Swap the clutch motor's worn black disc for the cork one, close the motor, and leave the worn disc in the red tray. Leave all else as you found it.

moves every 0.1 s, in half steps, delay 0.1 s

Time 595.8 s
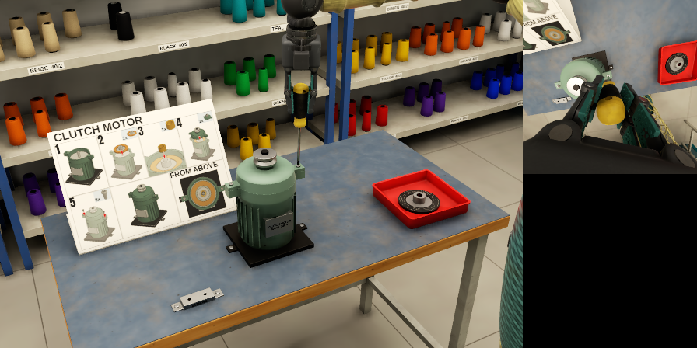C531 R518636549499600500600501495031e634579580

R500422509490456498500
R495474540487444494500
R487528573486438492500
R485558590487440490500
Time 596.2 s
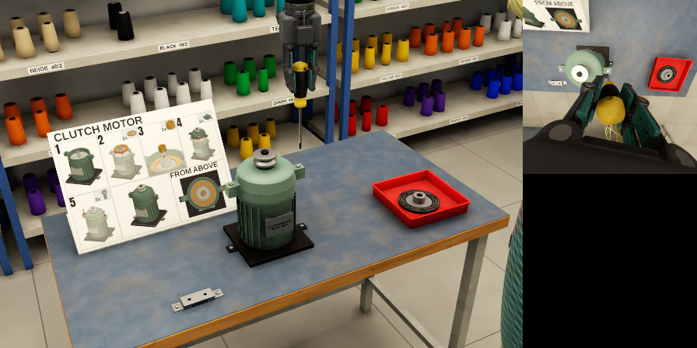C531 R517626555503600493596499529031e632581580

R487560586489440491500e464556508
R487558582489440491500
R486560584491442491500
R486562588492442490500e454518490
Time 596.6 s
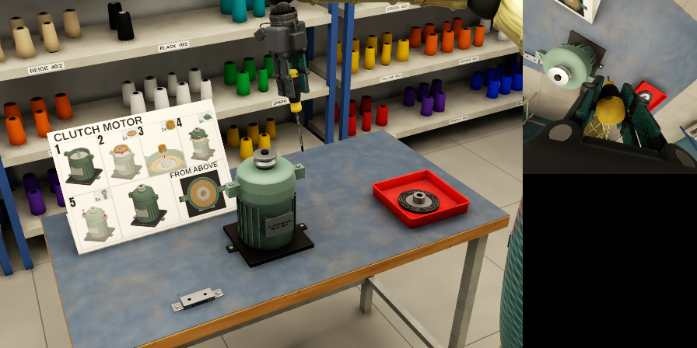C531 R515639574515598487573498568031e624591581

R486562588492440488500e445504481
R486558588495440487500e439492475
R487558586499442488500e434502476
R486556588500442487500
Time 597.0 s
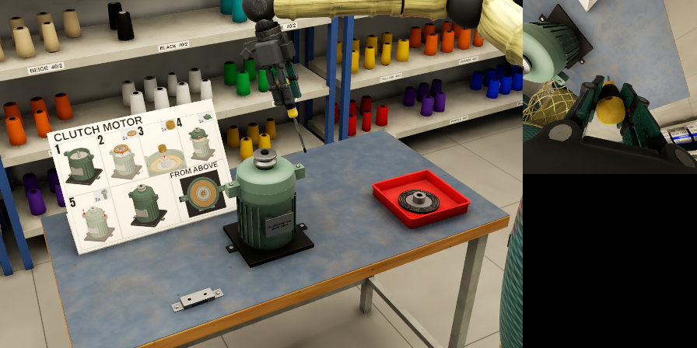C531 R512652593529595490537499593031e611592576

R487560591500440485500
R485560590502440486500
R484560587502440486500
R487562582503440484500
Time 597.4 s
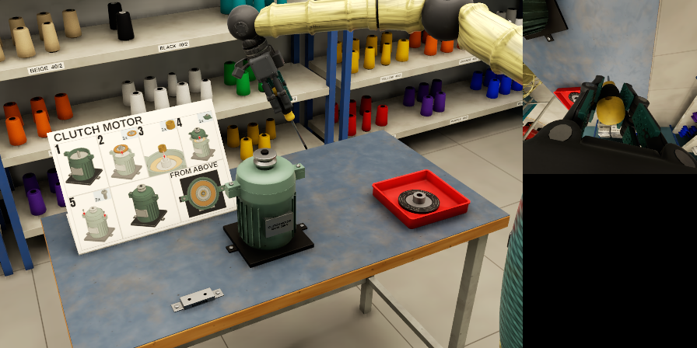C531 R509665613540591503494499600031e596600571

R487564571505442485500
R491564544505454489500
R495560515505470494500
R496556500503484499500
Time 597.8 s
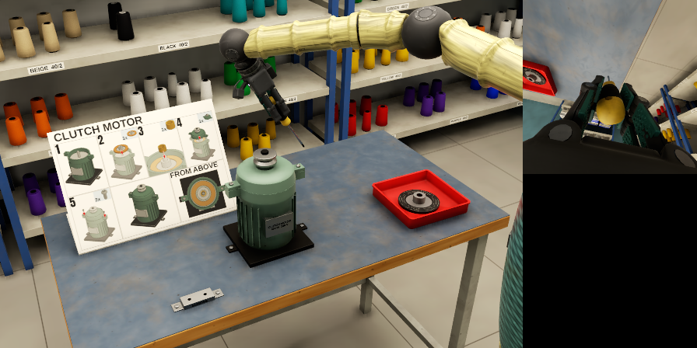C531 R507680626545587522456500590031e590608568

R490552493501494503500
R479550488496500509500
R468548483493500516500
R461546480489500524500
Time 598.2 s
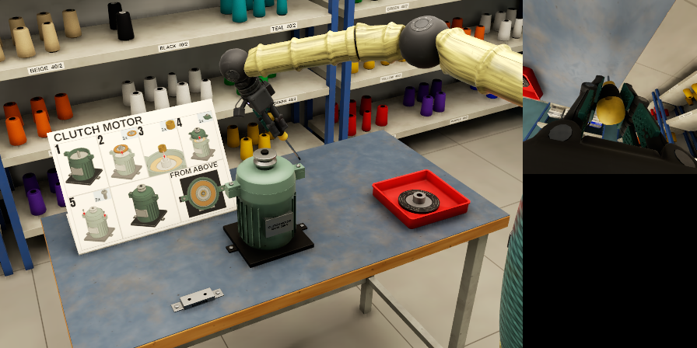C531 R502691623539590521454500589032e588613568

R459554479487500529500
R462558483483500532500
R470558484484500530500
R475552487485500528500
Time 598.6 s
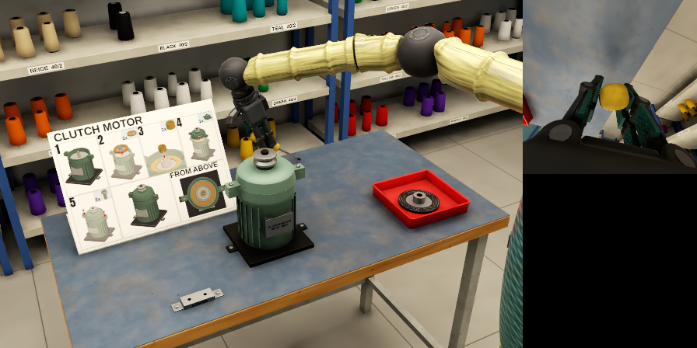C531 R495701620524596513454500589033e590620569

R481548489488500527500
R485542493490500522500
R490536493492500518500
R493530497494500513500
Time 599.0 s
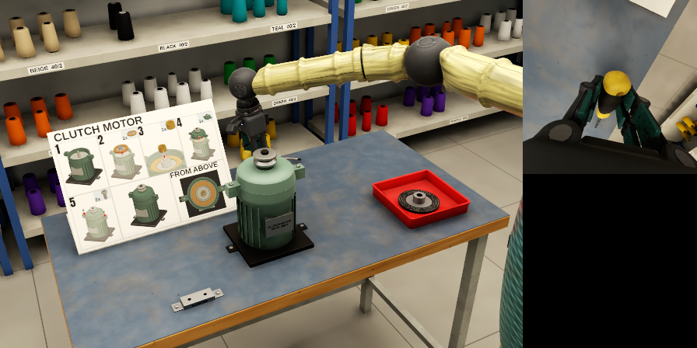C531 R491711618508600505454499589033e595626572

R495526498495500511500
R494524495496500509500
R495522496496500509500
R496514498
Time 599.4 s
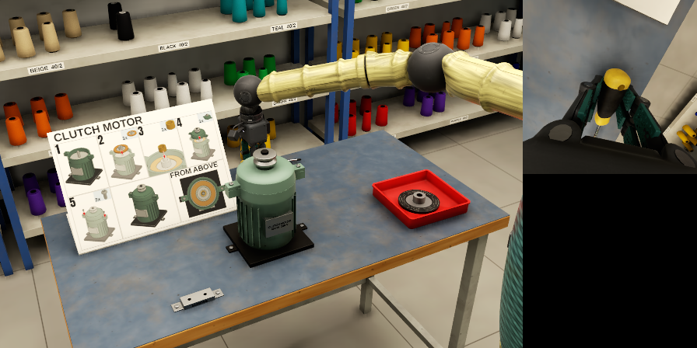C531 R490717617501600502454499589033e597629573

hold
hold
hold
R501500498499500502519
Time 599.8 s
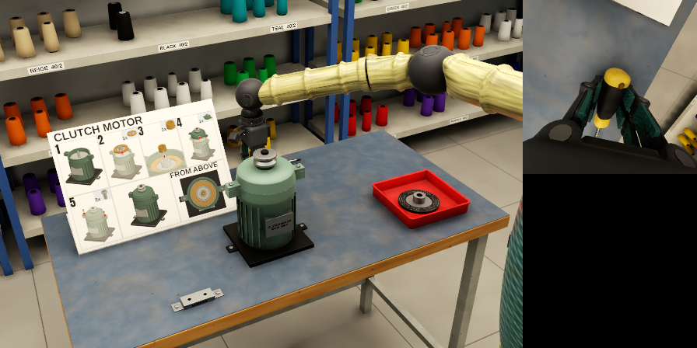C531 R490717617500600501454499589033e597630573

hold
hold
R500498500
hold
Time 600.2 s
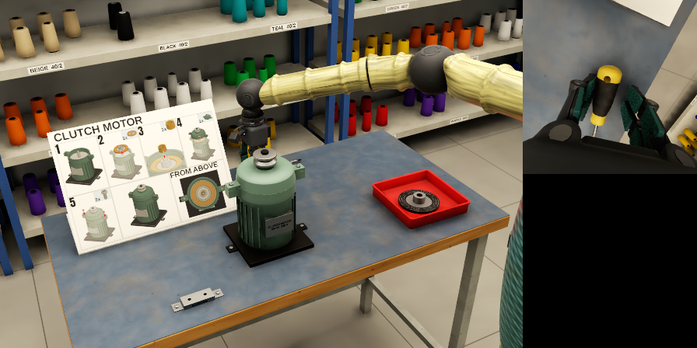C531 R490717617499600501454499589052e598630573

hold
R504484502
R505468502500500500540
R509444504500500500540
R511426505501500498540
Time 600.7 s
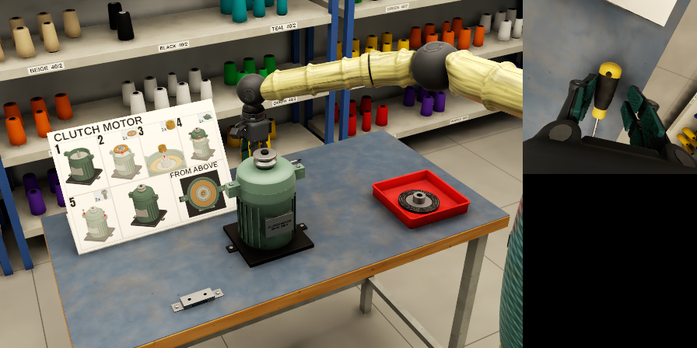C531 R491709618499600501454499589078e600626575

R513412506499500497540
R515406507498500499524
R515404505
R514406504
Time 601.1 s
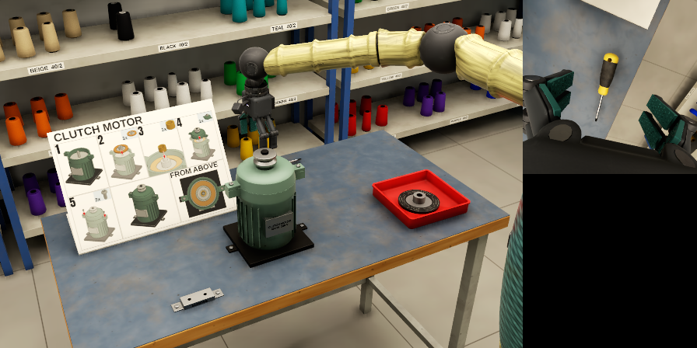C531 R494691619500600501454499589112e605616577

R511412505
R509422504
R507442503
R505462502
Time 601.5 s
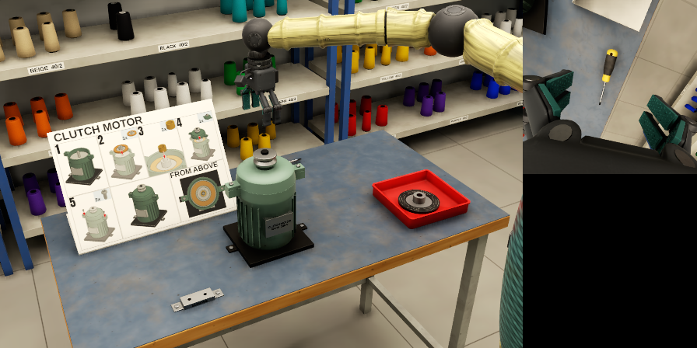C531 R496674620499600500454499589112e608607578

R502482501
hold
hold
hold
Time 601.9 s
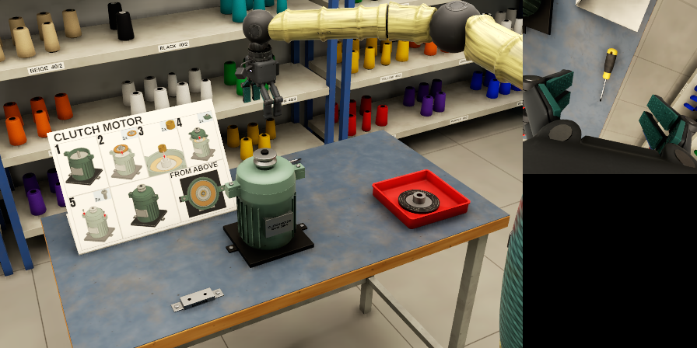C531 R496672620500600500454500589112e608606578

hold
hold
hold
hold
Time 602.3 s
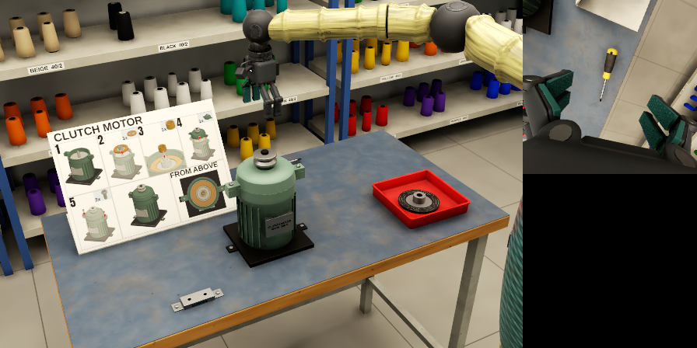C531 R496672620500600500454500589112e608606578

hold
hold
hold
hold
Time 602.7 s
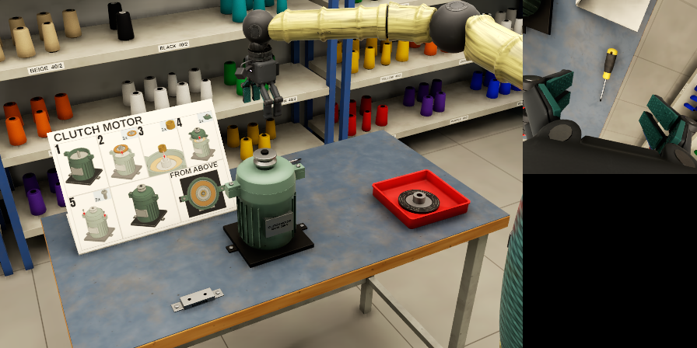C531 R496672620500600500454500589112e608606578

done
